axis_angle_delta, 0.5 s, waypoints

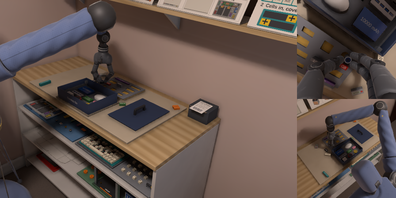R 763 -37 72, -1 1 -100, -69 73 1, 16, tips 0 -18 177, 15 20 178, -15 21 178. Base. Camera 12 -1432 782, 55 69 -47, 80 -59 7

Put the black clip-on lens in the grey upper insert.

position: 0.4 -0.8 -1.0; rotation: -0.09 -0.28 -0.96 1.6; gripper: 0.0; thumb: 0.0 1.5 -0.7; index: 0.0 -1.0 -0.4; middle: 0.0 -1.2 -0.4
base: 0.0 0.0 0.0
